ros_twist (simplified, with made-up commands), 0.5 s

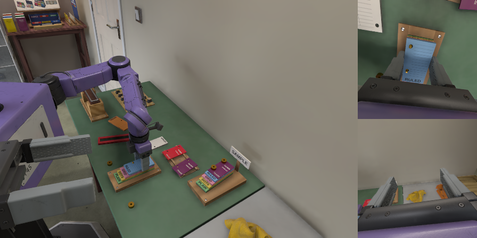R 427 -296 488, 93 36 -7, 36 -91 20, 94. L 418 122 50, 0 0 -100, 54 -84 0, 53. Base. Camera 541 -493 708, 1 81 -59, 100 1 4

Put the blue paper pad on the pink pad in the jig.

right_twist: {linear: {x: 0.000, y: 0.000, z: 0.000}, angular: {x: 0.00, y: 0.00, z: 0.00}}
right_gripper: {position: 0.094}
left_twist: {linear: {x: 0.000, y: 0.000, z: -0.001}, angular: {x: 0.00, y: 0.00, z: 0.00}}
left_gripper: {position: 0.069}
cmd_vel: {linear: {x: 0.000, y: 0.000}, angular: {z: 0.000}}
